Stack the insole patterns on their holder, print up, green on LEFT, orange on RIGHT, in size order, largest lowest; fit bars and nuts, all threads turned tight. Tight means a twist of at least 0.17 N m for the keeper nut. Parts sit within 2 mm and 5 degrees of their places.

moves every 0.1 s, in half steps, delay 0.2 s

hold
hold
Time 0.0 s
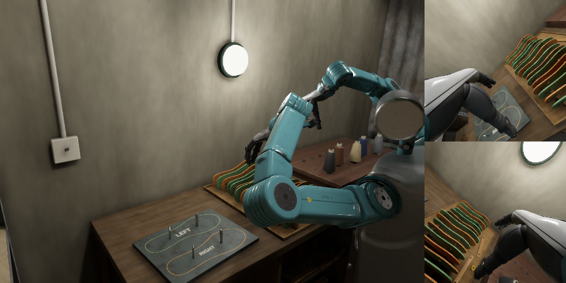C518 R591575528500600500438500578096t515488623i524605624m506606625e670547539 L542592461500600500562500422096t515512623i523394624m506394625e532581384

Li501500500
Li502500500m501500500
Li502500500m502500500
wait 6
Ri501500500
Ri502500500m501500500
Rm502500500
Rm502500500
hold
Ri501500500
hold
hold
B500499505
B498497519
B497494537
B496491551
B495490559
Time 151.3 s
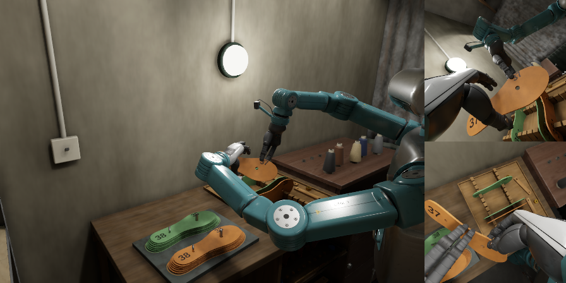C518 R546599496454572448531568566000t515541624i524554626m506555625e626558532 L527602491532570564465572440083t515502624i524404625m507405626e545603396

hold
L502504504
L503508505
L502506504500498500500e500498497
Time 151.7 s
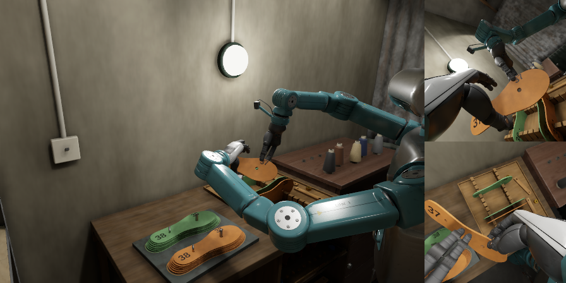C518 R546599496454572448531568566000t515541624i524554626m506555625e626558532 L527601490532569564465572440083t515502624i524404625m507404626e545603395

Le500496494
hold
hold
L502502504500500503500t501498500i500503500m500502500
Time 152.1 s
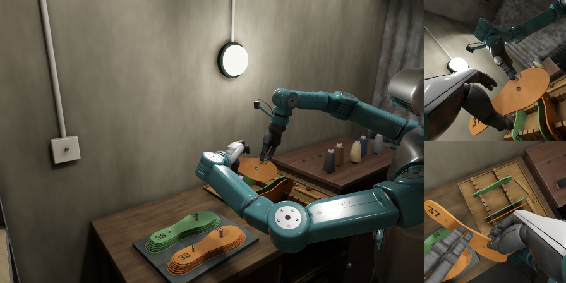C518 R546599496454572448531568566000t515541624i524554626m506555625e626558532 L527602491531569565466572440083t515502624i524404625m507404626e545603395

L505504510503502505500t501495500i500505500m500504500
L508510515503502508500i500505500m500504500
L507514517i500501500m500501499
L507512514500500503500t500492500i500504500m500504499
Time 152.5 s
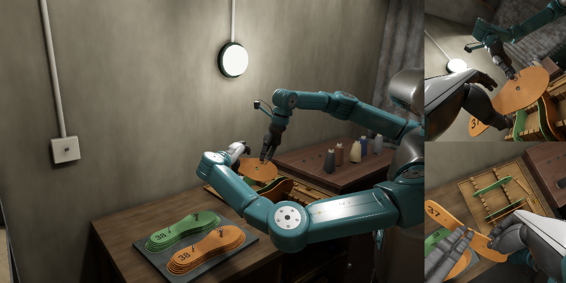C518 R546599496454572448531568566000t515541624i524554626m506555625e626558532 L528603493529570566463571441075t515498624i524409625m507408626e545604396

L503508508t499500500i500501500m500501500
L502504504t500501500
Lt500503500
hold
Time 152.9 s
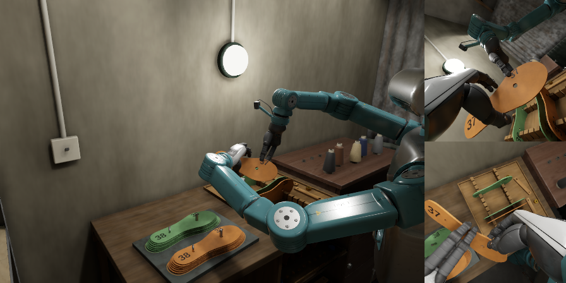C518 R546599496454572448531568566000t515541624i524554626m506555625e626558532 L529605495529570566462571441071t515495625i524410625m506409625e546604397

hold
Lt500496500i500505500m500505500
hold
Lt500496500i500505500m500505500
Lt500496500i500505500m500505500
Lt500496500i500499500m500505500
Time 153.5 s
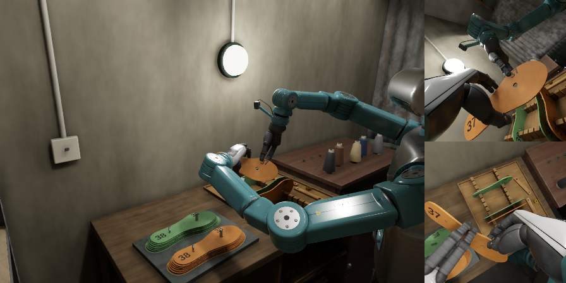C518 R546599496454572448531568566000t515541624i524554626m506555625e626558532 L529605495529570566462571441064t515493625i524414625m506414625e546604397

Lt500501500i500499500m500505500
Lm500505500
Lm500505500
Lt500497500i500501500m500501500
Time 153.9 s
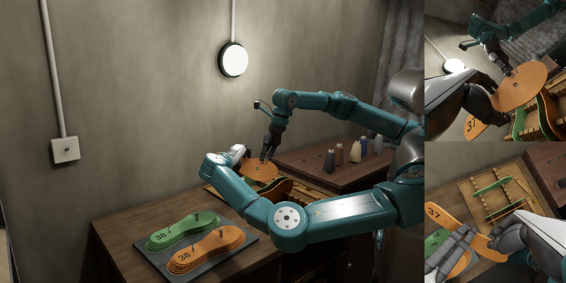C518 R546599496454572448531568566000t515541624i524554626m506555625e626558532 L528605495529570566462571441061t515492625i524414625m506420625e546604397

Lt500490500i500504500m500503499
Lt501484499i499507500m500505498
Lt501484499i499508500m500508498
Rt503516494i497488495m500495498 Lt501484498i499509499m500509498
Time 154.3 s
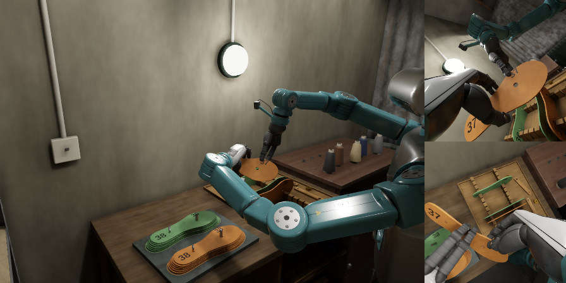C518 R546599496454572448531568566000t515541624i524554626m506555625e626558532 L528605495529570566462571441057t515490625i524415625m506421625e546604397

Lm500510498
hold
Li500508500
hold
R500498500t501508497i499494498m500497499
R500496500t500499500i500499500m500499500 L500496500
R500494500i500501500m500501500
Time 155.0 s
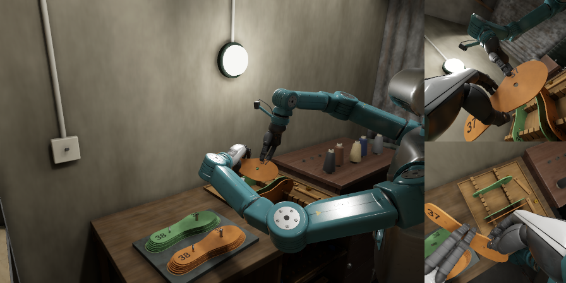C518 R546599496454572448531568566000t515540624i523554626m506555625e626558532 L528605495529570566462571441056t515490624i524417625m507422625e546604397

Rt500499500i500502500m500502500 L501496499
Rt500499500i499502500m500503500
Rt500498500i499503500m500503500 L500500500
R502494504t500493500i500508499m500507500
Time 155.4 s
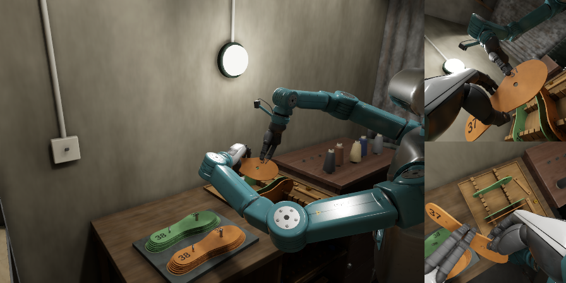C518 R546599496454572448531568566003t515538625i524556626m507557625e626558532 L529604495529570566462571441056t515490624i524417625m507422625e546604397

R507486514i501506499m500505500
R513476525501498499500m500503500 L498502496500496500500
R519472533504496498500 L493506486496492499500
R522484538513486498500t501501500i500498500m500498500 L482516466484480497500
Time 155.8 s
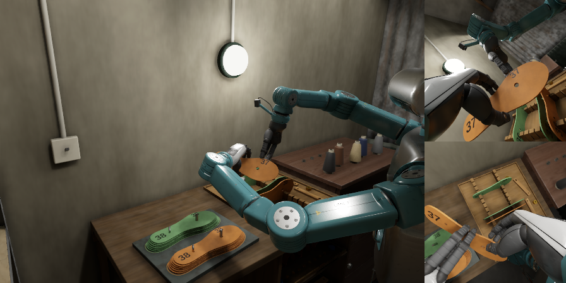C518 R547597498454572448531568567015t514532625i524562625m507563625e628557533 L529605495528570566462571441056t515490624i524417625m507422625e546604396

R525510541527472497500 L469532441474464493500
R530536548541458493500e517490517 L458544420465450491500e512472390
R533552553552448490500 L452548407460444491500e516456389
R539560559557442489500 L450550402457440491500e520450402
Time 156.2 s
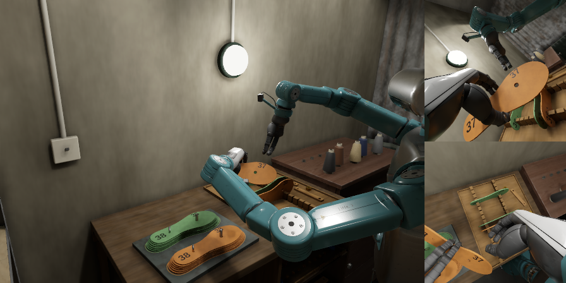C518 R552596506463580452521557579014t515532625i524561625m507561625e631555537 L523610485518578560478563425056t515490624i524417625m507422625e547602380

R540564560560440489500 L449554404455440490500t502483499m499508499e522454424
R542564558560438489500 L446552404457440488500
R542562556559438491500 L446554404457438488500
R540562554556444491500 L446558410458442490500
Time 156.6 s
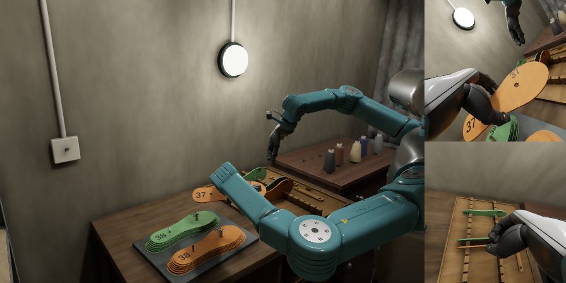C518 R562610520485597480485518597013t515533625i524561625m507561625e636554543 L512622464502593536518535408056t515490624i524417625m506422625e551592363

R537556549550450491500 L450560418461446492500
R528542535538460493500e513500512 L462552437468458493500
R517524520522476496500e507496504 L478536462480474496500
R508510509510490498500 L489520482490488499500
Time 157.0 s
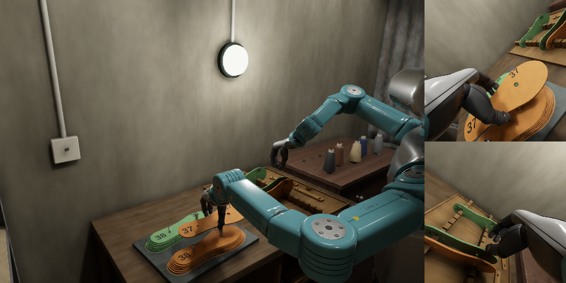C518 R570622532494599515447484584013t515533625i524561625m507561625e641554547 L500635445500600508556507418056t516490625i524417625m506422626e553590360

R502504504 L495510493
Lt500483498
hold
hold
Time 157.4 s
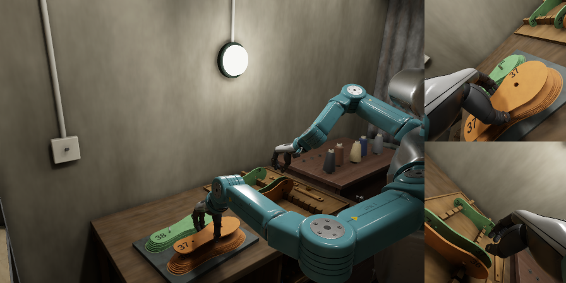C518 R572624534494597521441479578013t515533625i524561625m507561625e641554548 L498638441500600502563501422056t516490625i524417625m506422626e552590360

hold
R501512499 L501500501
R501524499 L501502501
R500536500 L500504503501500499500
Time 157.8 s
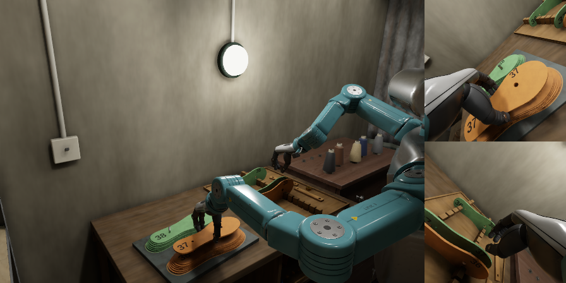C518 R572625534494598521441479578013t515533625i524561625m507561625e641555548 L498638441500600502563501422056t515490625i524417625m506422626e552591360

R500542500t500504500i500497500m500498500 L500506503
R500538500t500506500i500495500m500495500 L501506501
R500530500t500506500i500495500 L500508500
R500518500t500506500i500494500m500495500 L500512500
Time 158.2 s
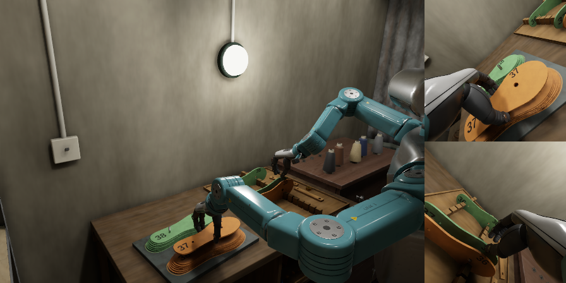C518 R572632534494598521441479578010t515534625i524559626m507560625e639560548 L498639441501600503563501422056t515490625i524417625m506422626e552591360

R500508500t500506500i500494500m500495500 L500514500
R500504500t500502499i500498499m500499500 L500510500
Rt501508497i499496498m499498498 L500506500
Rt501515494i498494497m499495497
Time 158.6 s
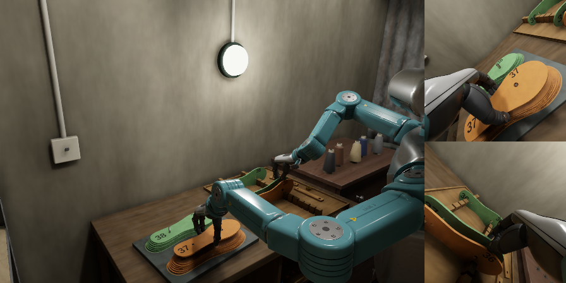C518 R572635534493597521441479578001t515539626i524554627m507555626e638561548 L498642441501600503563502422056t515490625i524417625m506422626e552592360

Rt502519493i498491496m499492496
Rt502517493
hold
R500498500 L500502500t500488499i500506500m500506499
R500484500e502484494 L500508500t500496500i500502500m500502500
R500466500 L500514500t500501500i500499500m500499500
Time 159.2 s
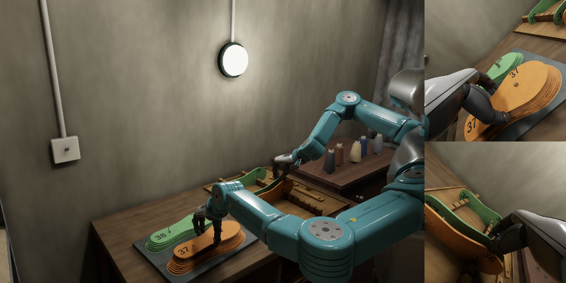C518 R572636534494598521441479578000t515541624i525555625m506555625e638561548 L498642441501600503563502422056t515490625i524417625m506422626e552592360

R500434500 L500514500t500501500i500499500m500499500
R500410500 L500512500t500501500i500498500m500498500
R496398496497504500500e525448493 Lt500502500i500497500m500498500
R491404489489510501500e516454485 L500500500500502500500t500505500i500494500m500493500
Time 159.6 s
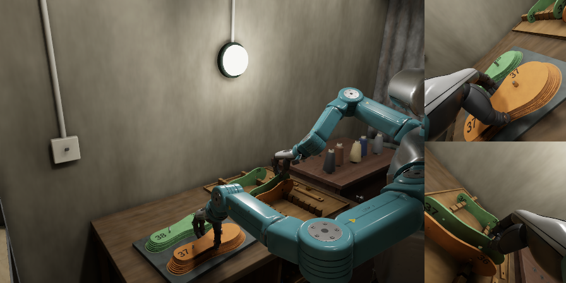C518 R572626534494598521441479578000t515541624i525554625m506555625e642554548 L498645441501600503563502422060t515492625i524415626m506420626e552593361

R478424470475526504500 L501482501t500509500i500491500m500487500
R466448454459542507500 L503460505503504500500t500501500i500498500m500494500
R457468440450552509500 L513436522513518503500t500504500i500496500m500493500e501482496
R452480433444558509500 L525420541523532504500i500498500e500482497
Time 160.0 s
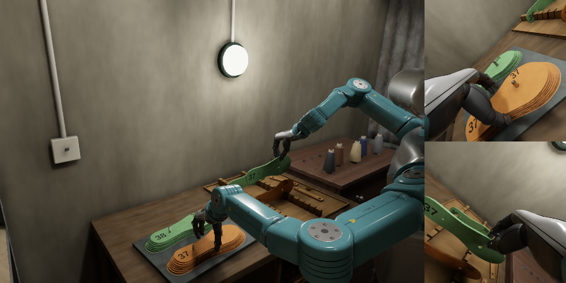C518 R569608529493599509453489588000t515541624i525554625m506555625e641548544 L499643441501600503562502422075t515498625i524407626m506410626e552592360

R452484431440562511500 L538416560533548505500e497492503
R452486431440562511500 L543418575540560509500m500498499e492506515
R453486429440562511500 L546420584545566510500e485518532
R456488429443560511500i497490496 L548420585546566509500e479522548
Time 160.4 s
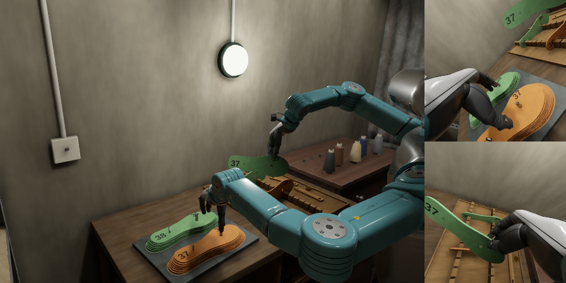C518 R558603513482594472494527596000t515541624i525554625m506555625e632552536 L505626452501598521538519410080t515501625i524406626m506406626e552590361

R461488439451552510500 L545422585546566509500
R470490452461540508500 L544422587546566509500
R481496473475524504500 L545428588544564507500
R492498488489510504500 L546440586542558507500
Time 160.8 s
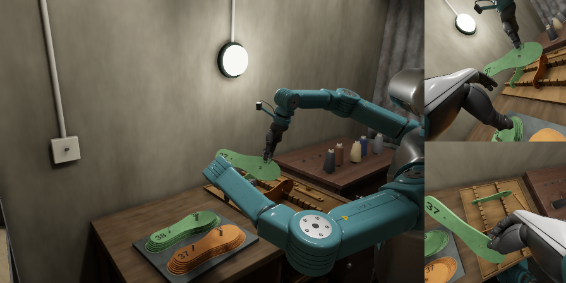C518 R548600499459577450526562574000t515541624i524554625m506555625e627557532 L515609471512586550491551414081t515501625i524406626m506405625e547596376

L540468575532544507500
L531496562517528505500
R500500500500500500500 L518510540509512502500
R500500500 L510514522
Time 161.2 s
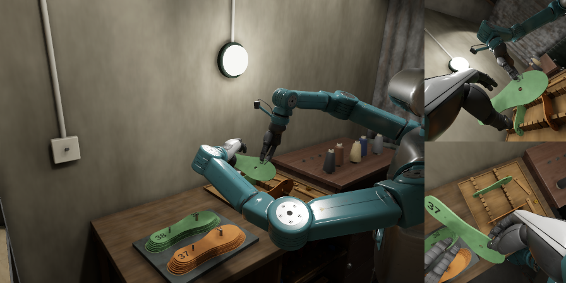C518 R546599496454572448530568566000t515541624i524554625m506555625e626558532 L525598489530572563460569440081t515501625i524406626m506405625e544599398

hold
hold
hold
L502502504497500503500t500496500i500504500m500504500
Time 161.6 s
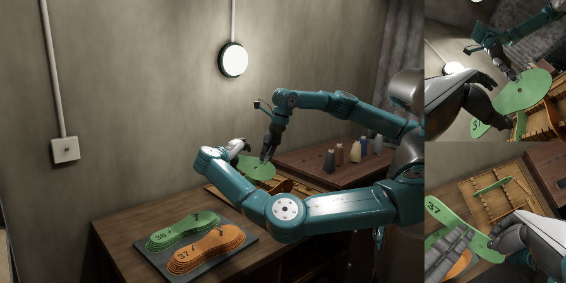C518 R546599496454572448531568566000t515541624i524554625m506555625e626558532 L527600493531570564458570443081t515501625i524406626m506405625e544600400

L503506508498500506500
L507510514498502506500t501500500i500499500m500501500
L509514516498502506500t500495500i500501500m500503500e499494504
L507512514t500499500m500501500e500496503
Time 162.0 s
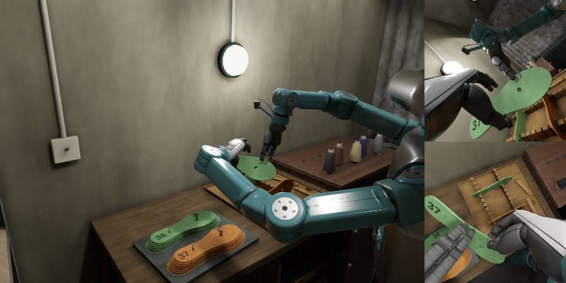C518 R546599496454572448531568566000t515541624i524554625m506555625e626558532 L527601494530572563456569442074t515498625i524409626m506408625e544600401

L503508505t500496500i500502500m500503500
L503504503t500501500m501500500
hold
Lm500499500
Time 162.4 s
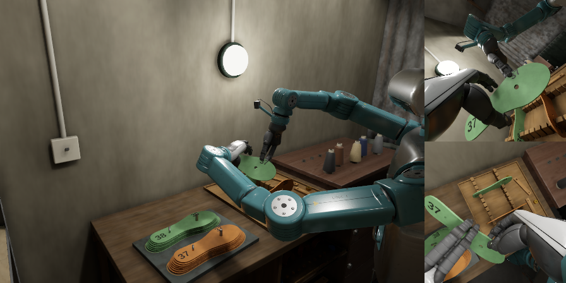C518 R546599496454572448531568566000t515541624i524554625m506555625e626558532 L529603496529573562454567441071t515495625i524409626m506410625e544600401

hold
Lt500499500i500501500m500503500
Lt500497500i500504500m500505500
Lm500505500
Lt500497500i500503500m500505500
Lt500497500i500504500m500505500
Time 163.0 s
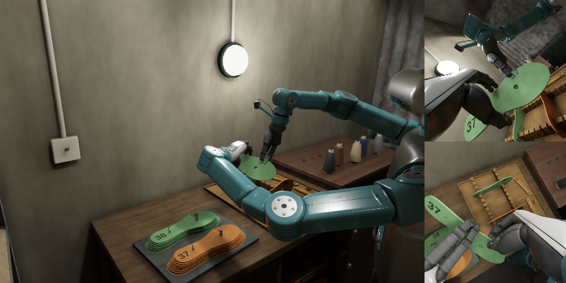C518 R546599496454572448531568566000t515541624i524554625m506555625e626558532 L529603496529573562454567442068t515495625i524412626m507413625e544600401

Lt500497500m500505500
Lt500497500i500504500m500505500
Lt500501500i500499500m500505500
Lt500498500i500501500m500501500
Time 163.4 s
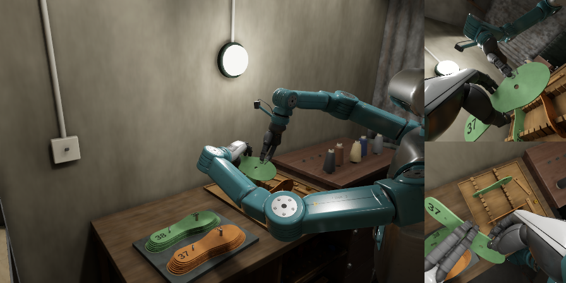C518 R546599496454572448531568566000t515541624i524554625m506554625e626558532 L529603496529573562454567442060t515492625i524415626m506419625e544600401

Lt500491499i500503499m500503499
Lt500484499i499507500m500505499
Lt501484499i499507500m500507499
Lt501483498i499510499m500510498
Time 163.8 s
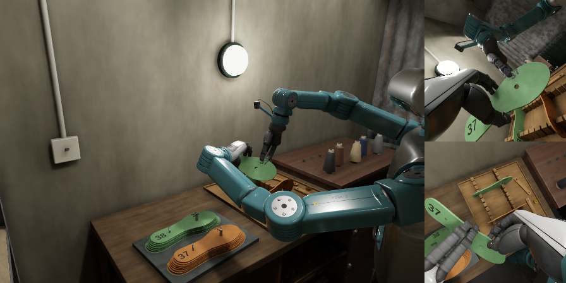C518 R546599496454572448531568566000t515541624i524554625m506554625e626558532 L529603496529573562454567442058t515491624i524416625m507420625e544600401

hold
Li500509499
L500500500
hold
Rt502512496i498492497m500495497
R500496500t501504499i499497499m500498499 L500498500
R500494500t500499500i500501500m500501500 L500494500
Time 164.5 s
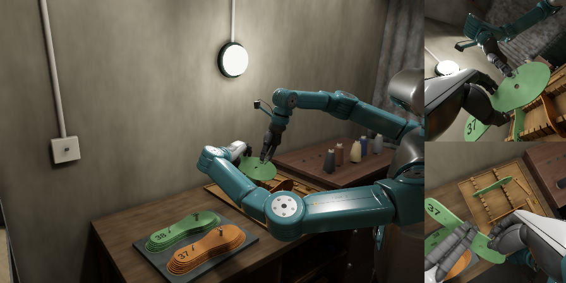C518 R546599496454572448531568566000t515540624i524554625m506554625e626558532 L529603496529573562455567441056t515490624i524417625m507421625e544600401

Rt500499500i500501500
Rt500499500i500502500m500502500
Rt500498500i500502500m500503500
R500498503t500494499i500506500m500506500
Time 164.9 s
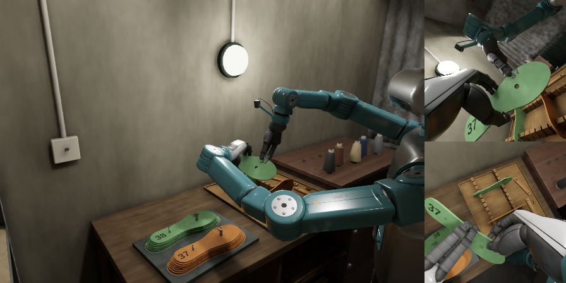C518 R546598496454572448530568566003t515538625i524556626m506556625e626558532 L529603496529573562454567441056t515490624i524417625m507421625e544599401

R505490510t500494500
R514482518 L499500499497498500500
R521476527503498500500 L491504495496494499500
R523476534507494498500t501500500i500499500m500499501 L481510488493486499500
R526496537520480496500t500501500 L460526473481470497500
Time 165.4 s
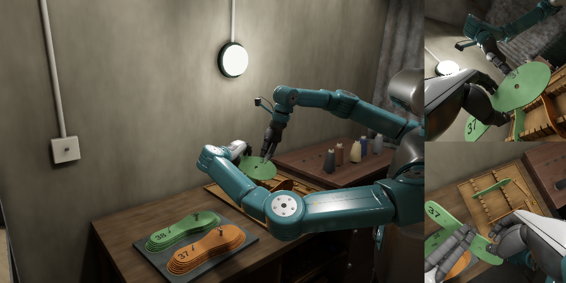C518 R548596499454572448530568567014t515532624i524562626m506562625e629556534 L528603496528574561455566440056t515490624i524417625m507421625e544599401

R531524538532466494500e516486515 L435540459471454493500
R536546540546452490500 L419550450465442491500
R542556546555444490500 L412554446461436490500t502483499
R544562547559440488500 L409558443458434490500
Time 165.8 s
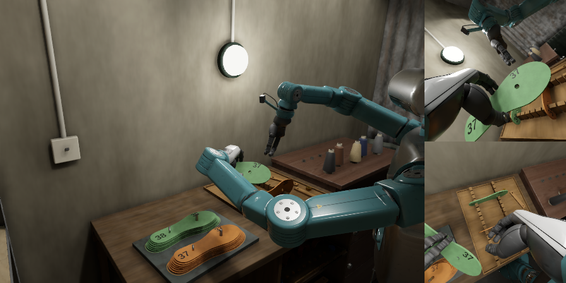C518 R555598507465582454519554582013t515533625i524561626m506561626e633553538 L517610490516582554475557421056t515490624i524417625m507421625e544597390

R544562547560438489500 L406558443460434491500e497462476
R545562545560438489500 L405558445460432491500
R547562544557440489500 L405558445460432491500
R544560541552446490500e518496516 L412560452461438492500
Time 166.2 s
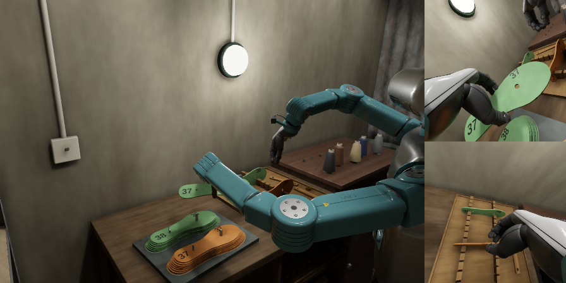C518 R565611518488598484480513597013t515533625i524561625m506561626e637553543 L497623477501595531521530407056t516490624i524417625m507421625e544590384

R539554534545454492500e513494509 L424560459466448494500
R528536522532468494500 L447548472477464496500
R515518513517482496500 L471530485487480499500
R504506504507492498500 L490514494494492500500
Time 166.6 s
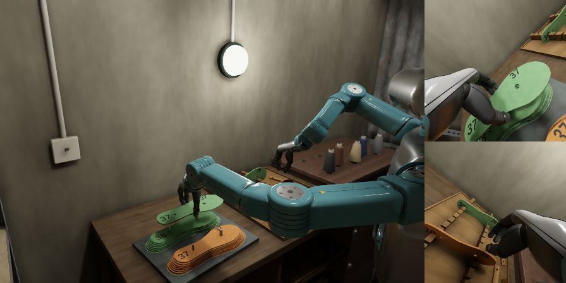C518 R574623527495598517445483582013t515533625i524561625m506561626e640552545 L480636466499600506559505420056t516490625i524417625m507421625e543588392

R501502501 L499504499497498500500
hold
hold
hold
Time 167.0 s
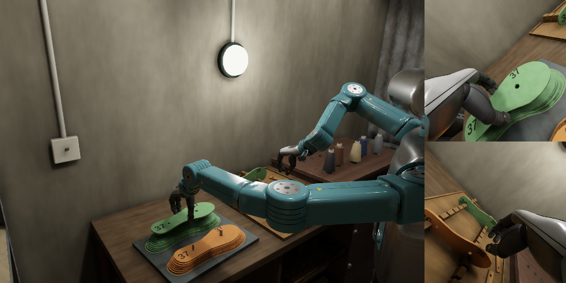C518 R575625528495597522440479578013t515533625i524561625m506561626e640552545 L477638465499600502564502423056t516490625i524417625m507421625e543588394

hold
R500514500 L499502501
R500526500 L499504501
R499538499 L500506503499502499500
R499542499t500503500i500497500m500496500 L500504500
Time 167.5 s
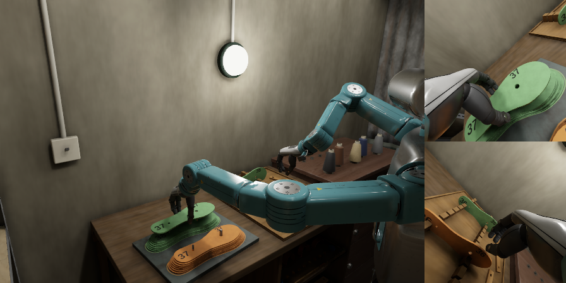C518 R576627528495597522441479578013t515533625i524561625m506561626e639554546 L477638465499600502564502423056t516490625i524417625m507421625e543589394

R501540499t500506500i500495500m500494500 L500506500
R500530500i500494500m500494500 L500510500
R500516500t500505500i500494500m500494500 L500512500
R500508500t500505500i499494500m500495500 L500512500
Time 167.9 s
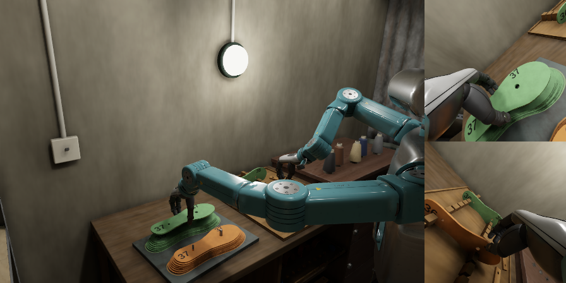C518 R575635528495597522441479578005t515537625i524557626m506556626e636559546 L477640465500600501563501423056t516490625i524417625m507421625e543589395

Rt501506498i499497499m500497498 L500510500
Rt501512495i498495497m500494496 L500508500
Rt502517492i498493495m499492494
Rt502516493
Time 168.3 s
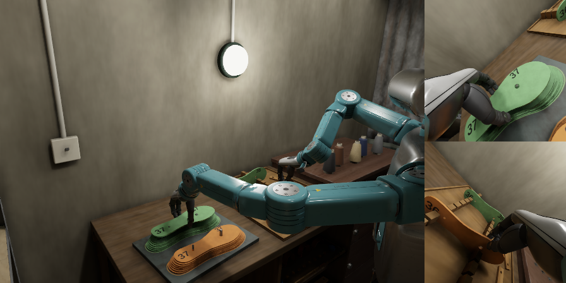C518 R575636528495597522441479578000t515539625i524554626m506554626e636560546 L477642465500600501563501423056t516490625i524417625m507422625e543590395

Rt502516494i498491497m499491496
hold
R500498500 L500500500t500487499i500506500m499506499
R500486500e504488498 L500508500t500496500i500502500m500502500
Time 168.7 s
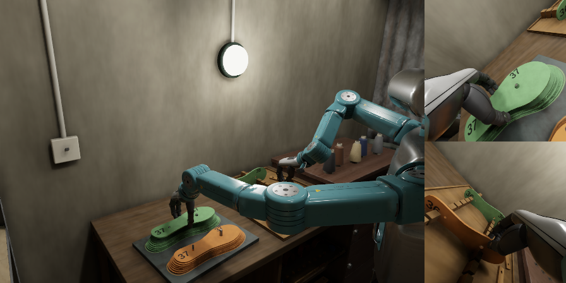C518 R575636528495597522441479578000t515540624i524554625m506554625e636560546 L477643465500600501563501423056t516490625i524417625m507421625e543590395

R500466500e510476498 L500514500t500501500i500499500m500499500
R500436500e520460499 L500516500t500501500i500499500m500499500
R500410500e528450498 L500510500t500501500i500498500m500498500
R497400497496504502500e530450497 L500506500t500502500i500498500m500498500
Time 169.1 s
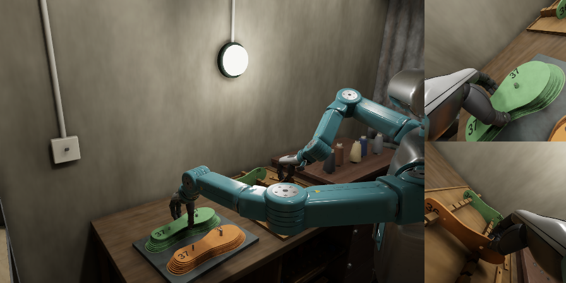C518 R575631528495597522441479578000t515540624i524554625m506554626e638555545 L477645465500600501563501423059t516492625i524416625m507420625e543591396

R490404491490510502500e524458494 L500500500t500505500i500495500m500493500
R476424476478524504500e500474482 L501482501t499508500i500491500m500488500
R464448463463540505500 L506462502501504501500t499506500i500493500
R449466452450552509500 L522438509511518502500
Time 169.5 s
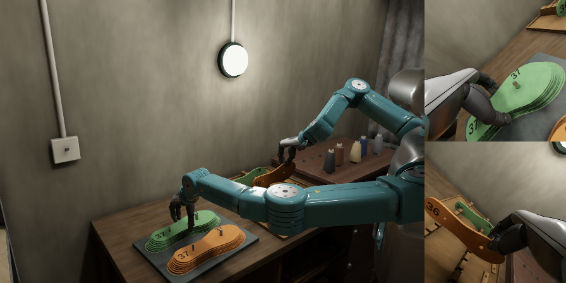C518 R574611527494598517446483582000t515540624i524554625m506554626e642546543 L477645465500600501563501423067t516496625i524412625m507415625e543591396

R444478445443558511500 L545422516523532504500e502482446
R444484442443560511500 L567416524533548508500
R445484441443560511500 L584416532542562507500
R445486441441562512500 L589420536546568509500t500499500
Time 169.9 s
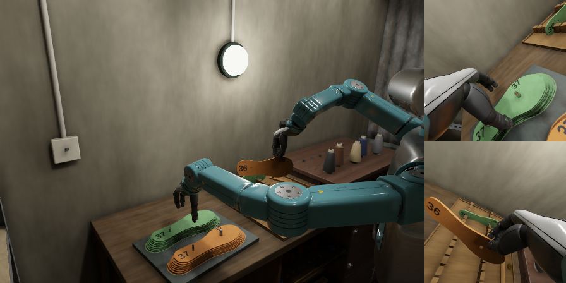C518 R563605515488598483481515597000t515540624i524554625m506553626e634551537 L484631468498599513549512414079t515500625i524407625m507407625e543588386

R447488442441560512500e475522477 L589420536546568509500
R454488449448554510500 L590420537546568509500
R463490457458544508500 L589422539549568508500
R477494472473528506500 L586430542547566507500
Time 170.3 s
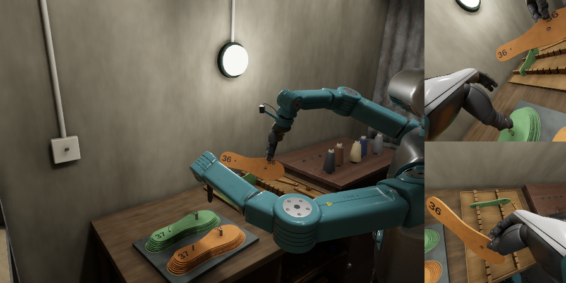C518 R550601501466582454520554582000t515540624i524554626m506553625e627556532 L503614477505590543504543410078t515500625i524407625m507407625e545593382

R488498487488514505500 L581442545542560507500
L567468546530546505500
R500500500 L548496542519528503500e499512547
L526510531510514501500e500508530
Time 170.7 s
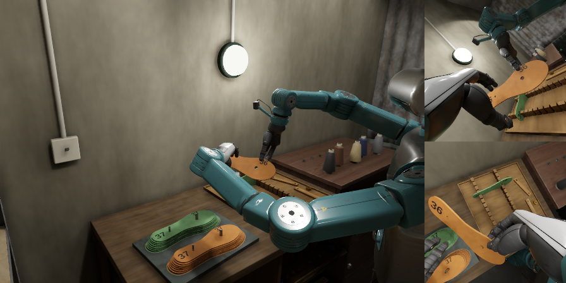C518 R546600496454572448531568566000t515540624i524554626m506553625e626558531 L521599486524574563464567435078t515500625i524407625m507407625e544598393

L511512518e501506514
L505510507
L503504503
hold
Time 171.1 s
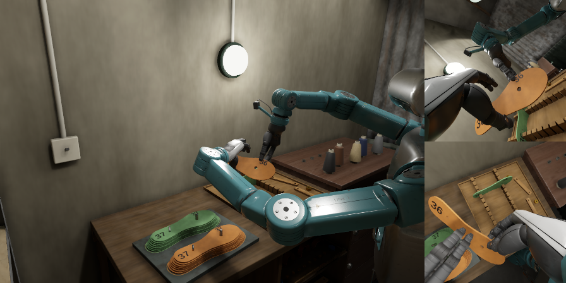C518 R546600496454572448531568567000t515540624i524554626m506553625e626558531 L526601492530570565458570443078t515500625i524407625m507407625e544600397

hold
L500502506497502500500t500499500i500501500
L502504510493504502500t500496500i499503500m500502500
L505510515490506502500t500499500i500503500
